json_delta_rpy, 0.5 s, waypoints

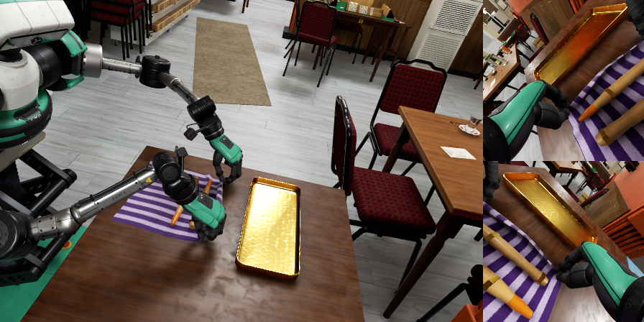R 679 -137 816, -1 -1 -100, 98 18 -1, 0, tips 15 37 125, 24 48 125, 6 49 126, -10 40 59, -21 40 53. L 673 97 814, -1 0 -100, -99 16 1, 0, tips 16 -43 122, 23 -56 124, 6 -55 123, -10 -43 56, -22 -42 51. Base. Camera 770 -746 1464, -5 83 -56, 97 18 17

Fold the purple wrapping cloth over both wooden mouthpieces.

{"right": {"position": {"x": -3.4, "y": 0.3, "z": 10.4}, "rotation": {"roll": 0.2, "pitch": -2.1, "yaw": 0.3}, "thumb": {"thumb_x": 1.1, "thumb_y": 16.9, "thumb_z": -5.6}, "index": {"index_x": -1.8, "index_y": -5.6, "index_z": -2.1}, "middle": {"middle_x": -0.1, "middle_y": -6.7, "middle_z": -3.4}, "ring": {"ring_x": -0.4, "ring_y": 2.7, "ring_z": -3.1}, "little": {"little_x": 0.0, "little_y": 1.1, "little_z": -1.5}}, "left": {"position": {"x": -3.5, "y": 0.2, "z": 10.0}, "rotation": {"roll": -0.1, "pitch": -1.9, "yaw": 0.0}, "thumb": {"thumb_x": 0.2, "thumb_y": -3.2, "thumb_z": -1.2}, "index": {"index_x": 0.1, "index_y": 2.7, "index_z": -1.0}, "middle": {"middle_x": -0.1, "middle_y": 0.7, "middle_z": -0.5}, "ring": {"ring_x": -0.1, "ring_y": -0.2, "ring_z": -0.2}, "little": {"little_x": 0.7, "little_y": 0.8, "little_z": 0.6}}, "base": {"forward": 0.1, "left": 0.0, "turn_left": 0.0}}
